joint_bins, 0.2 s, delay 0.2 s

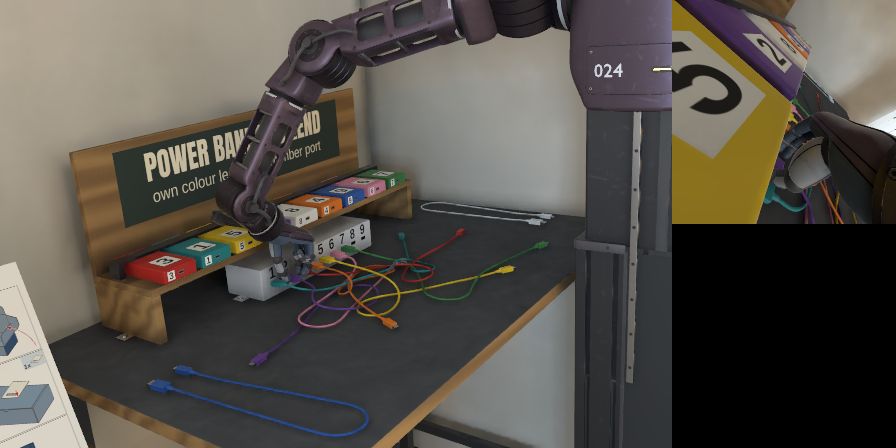R joints 59 76 -125 61 -72 71 -15, 145 -567 875, -8 0 -100, -99 10 8, 22, tips 14 22 105, 20 57 106, 5 56 105, -8 34 54, -18 33 50. Torso joints 809. Base. Camera 1058 238 1322, -76 -58 -29, -59 81 -9

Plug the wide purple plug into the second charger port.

140 142 131 153 114 132 142 71 128 128 128 128 128 128 128 128 128 128 128 128 128 128 128 128 128 128 128
